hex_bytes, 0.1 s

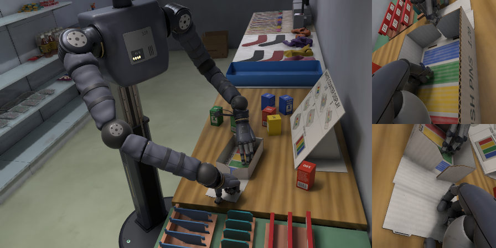R 54 828 880, 3 100 3, 67 -4 74, 28, tips 16 16 107, 16 76 107, 6 43 74, -10 40 66, -21 39 59. L 152 810 1108, 2 100 -4, -3 4 100, 96, tips 14 12 122, 21 -106 124, 3 -103 126, -12 -107 122, -21 -38 55. Base. Camera 825, -6 49 87, 99 12 0

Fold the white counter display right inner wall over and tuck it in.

80180F7E276A7F8805B058008008008008008008008008008008008008008008008077FC806800800800000800800800800800800800800800800800800800800800800800800
